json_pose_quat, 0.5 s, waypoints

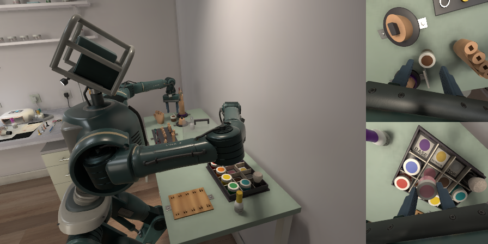R 497 -44 97, 0 0 -100, 73 -69 0, 40. L 392 634 77, 0 0 -100, -89 45 0, 56. Base. Camera 154 -710 596, 20 89 -41, 96 -25 -7
{"right": {"position": [0.497, -0.044, 0.097], "rotation": [0.001, -0.918, -0.396, 0.002], "gripper": 0.040}, "left": {"position": [0.392, 0.634, 0.077], "rotation": [0.000, -0.524, 0.851, -0.002], "gripper": 0.056}, "base": [0.000, 0.000, 0.000]}

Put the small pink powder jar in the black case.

{"right": {"position": [0.507, -0.047, 0.091], "rotation": [-0.001, -0.918, -0.396, -0.001], "gripper": 0.038}}
